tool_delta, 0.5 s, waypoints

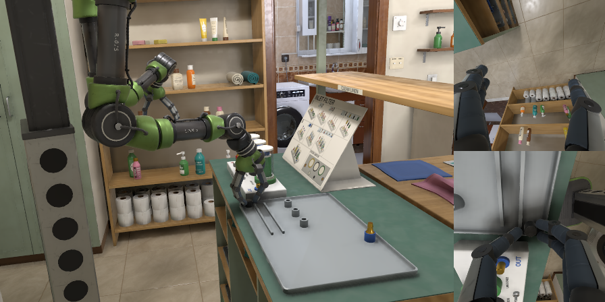R 43 457 1128, -7 100 -3, -94 -8 -34, 22, tips 0 -20 146, 12 19 146, -12 19 146. L -299 294 1683, 10 98 17, -98 7 19, 126, tips 0 75 145, 12 -74 147, -12 -74 147. Base. Camera 1345, -1 26 97, 100 5 0

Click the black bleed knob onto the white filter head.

R500500501500500500489t500503500i500493500m500493500 L500500500500500500500 B500500500
